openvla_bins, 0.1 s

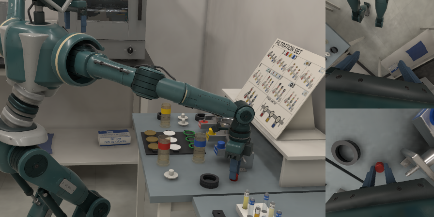R 230 208 1278, -6 94 33, 45 -27 85, 24. L -389 -358 1771, -5 94 33, -72 -27 64, 110. Base. Camera 1391, 5 -94 -33

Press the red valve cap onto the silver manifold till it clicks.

128 119 125 128 128 128 1 128 128 128 128 128 128 255 128 128 128
